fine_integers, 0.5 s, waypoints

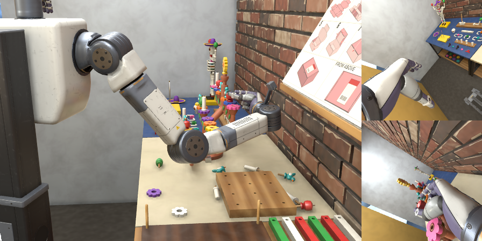R 528 -499 288, 35 92 15, 94 -35 -3, 21, tips 16 21 124, 15 69 126, 7 45 63, -10 42 57, -22 41 51. L 549 300 587, 0 0 -100, -100 0 0, 96, tips 15 12 123, 21 -106 124, 4 -106 125, -13 -107 122, -28 -104 102. Base. Camera -920 -696 601, 93 26 -28, 27 -96 -1
52823,-49895,28847,-13469,-8998,-15356,2097,1574,2119,12401,1537,6949,12555,673,4484,6320,-981,4199,5670,-2198,4096,5136,54864,29952,58748,22232,-22193,44,9600,1506,1202,12308,2108,-10565,12424,400,-10619,12530,-1252,-10691,12154,-2812,-10436,10222,0,0,0

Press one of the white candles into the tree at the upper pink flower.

47855,-54483,32908,-14590,-10351,-14889,2612,1536,1819,12467,1522,7497,12510,574,4379,7351,-975,4029,6322,-2131,4009,5825,54868,29891,58738,22233,-22196,38,9600,1506,1202,12308,2108,-10565,12424,400,-10618,12530,-1252,-10691,12154,-2812,-10436,10222,-3,-4,1
